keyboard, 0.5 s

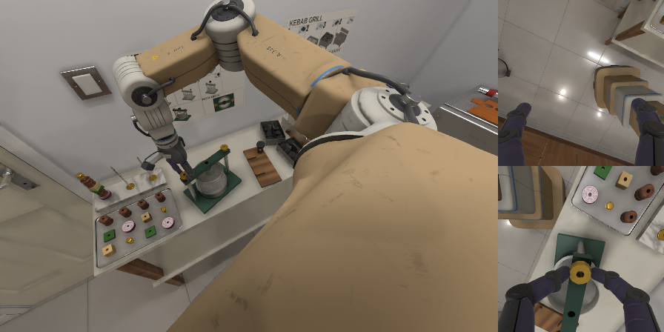R -212 471 336, 0 100 0, -82 0 57, 23, tips 0 -21 145, 0 18 145. L -507 315 -238, 0 100 0, 56 0 83, 126, tips 0 75 146, 0 -74 147. Base. Head -56 52. Camera 659, 0 79 62, 100 0 0

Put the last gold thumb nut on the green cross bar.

R> q2 z6 thumb 0 -9 2 index 0 11 2
